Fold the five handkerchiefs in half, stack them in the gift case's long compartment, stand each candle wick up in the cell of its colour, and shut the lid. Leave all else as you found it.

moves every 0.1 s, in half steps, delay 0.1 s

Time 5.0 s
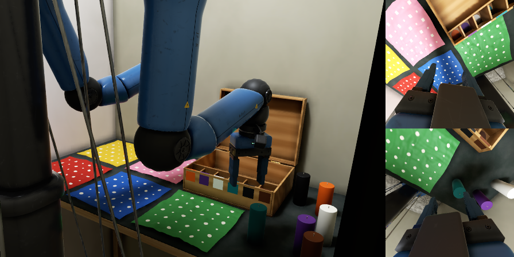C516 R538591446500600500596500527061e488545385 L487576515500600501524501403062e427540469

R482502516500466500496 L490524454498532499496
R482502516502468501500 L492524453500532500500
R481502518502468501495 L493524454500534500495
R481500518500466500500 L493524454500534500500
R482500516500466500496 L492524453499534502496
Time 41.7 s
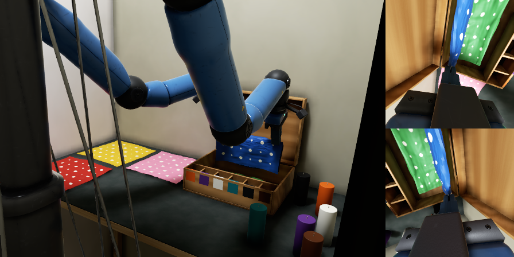C516 R576588523516594529548467581002e525550440 L533588548517594529452533419002e457540486

R515554530 L515554532
R509550520501500498500 L508550522
R506538512 L504538514
R502520504501500498500 L501522506
R500504500
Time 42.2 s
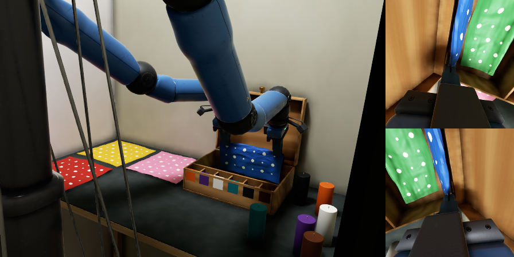C516 R581601530517594530547466581002e528545445 L537601556518594530452535419002e462530492

hold
hold
hold
hold
R500500500
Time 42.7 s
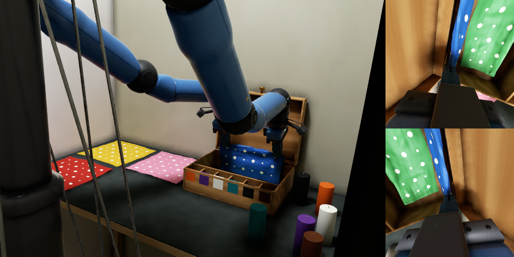C516 R581601530517594530547465581002e528545445 L537602556518594530453535419002e462530492

hold
hold
hold
R495500493 L497500495
R491504485499500502500 L493504487499500502500
R487508477495500503500 L489508478496500505500
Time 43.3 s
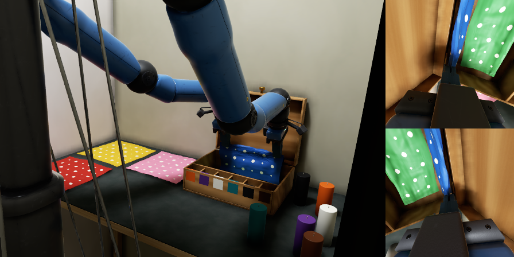C516 R580602530517594530547465581002e527546444 L536602555518594530453535419002e462531492

R484510472492502504500 L486510473493500505500
R482514471492502504500 L484514472493500505500
R482518471492500504500 L481518472492500507500
R484520475493498505500 L484520472491500505500
R484522475492500507500 L486522473492500504500
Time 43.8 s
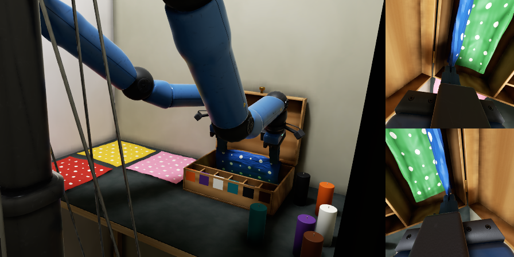C516 R576605522514596524549472583002e525549441 L532605548514596524451528417002e460535489

R486524473491500505500 L484522475491500505500
R486522473491500505500 L486522476491500505500
R486524476491500505500 L486524476491500505500
R486526479491500505500 L486526476491500505500
R486526479491500505500 L487524477491500505500
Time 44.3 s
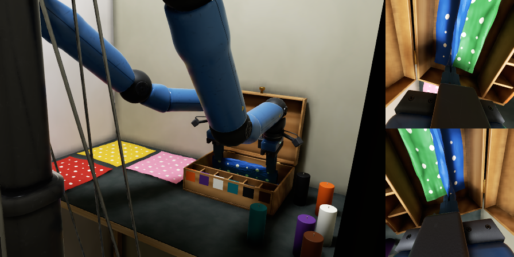C516 R572612516509598516550482585002e524551439 L528612541509598516450518415002e459537488

R487524477491500505500 L486524479491500505500
R486526476491500505500 L485526478489500507500
R486526476489500507500 L486526476489500507500
R487526477488500506500 L487524477491500505500
R488522480491500505500 L486524479491500505500
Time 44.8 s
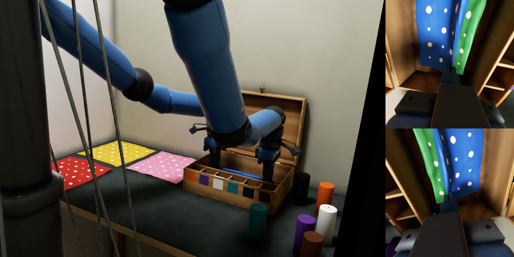C516 R568619509503600507551492586002e524551438 L525619535503600507449507414002e460535489

R488518483492500504500 L488520483492500504500
R493514487495500503500 L493512487495500503500
R496506492 L495506493
hold
hold
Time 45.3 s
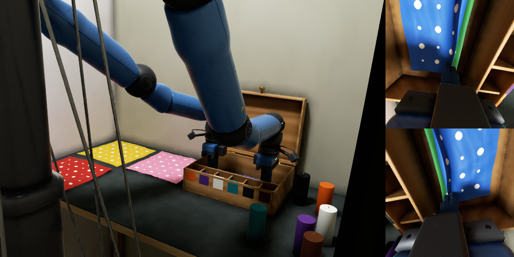C516 R566624505500600501551499586002e524551438 L522624531500600501449501414002e462533490

hold
R500500500500500500516 L500500500500500500516
hold
hold
hold
hold
